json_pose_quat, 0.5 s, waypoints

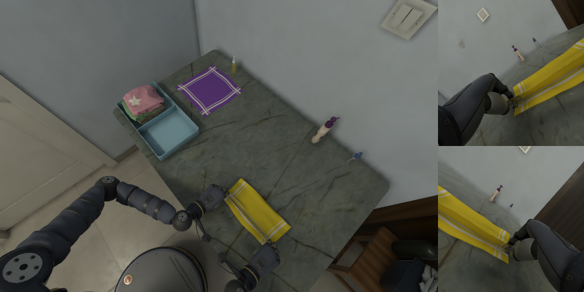R 601 -138 27, 57 0 -82, 82 0 57, 0, tips 15 41 125, 18 51 126, 6 45 63, -10 43 56, -22 41 51. L 601 111 27, 57 0 -82, -82 1 -57, 0, tips 16 -39 125, 18 -53 126, 6 -45 63, -10 -43 56, -22 -42 51. Base. Camera 469 -21 876, 27 35 -90, 76 -65 -2
{"right": {"position": [0.601, -0.138, 0.027], "rotation": [0.211, 0.676, 0.674, 0.212], "gripper": 0.000, "thumb": [0.015, 0.041, 0.125], "index": [0.018, 0.051, 0.126], "middle": [0.006, 0.045, 0.063], "ring": [-0.010, 0.043, 0.056], "little": [-0.022, 0.041, 0.051]}, "left": {"position": [0.601, 0.111, 0.027], "rotation": [0.211, -0.673, 0.677, -0.211], "gripper": 0.000, "thumb": [0.016, -0.039, 0.125], "index": [0.018, -0.053, 0.126], "middle": [0.006, -0.045, 0.063], "ring": [-0.010, -0.043, 0.056], "little": [-0.022, -0.042, 0.051]}, "base": [0.000, 0.000, 0.000]}

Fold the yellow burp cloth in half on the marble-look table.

{"right": {"position": [0.600, -0.137, 0.026], "rotation": [0.211, 0.675, 0.674, 0.213], "gripper": 0.006, "thumb": [0.015, 0.026, 0.124], "index": [0.015, 0.067, 0.126], "middle": [0.006, 0.043, 0.070], "ring": [-0.010, 0.041, 0.062], "little": [-0.021, 0.040, 0.056]}, "left": {"position": [0.600, 0.112, 0.026], "rotation": [0.212, -0.672, 0.677, -0.212], "gripper": 0.006, "thumb": [0.015, -0.026, 0.124], "index": [0.015, -0.068, 0.126], "middle": [0.006, -0.043, 0.070], "ring": [-0.010, -0.041, 0.062], "little": [-0.021, -0.040, 0.056]}}
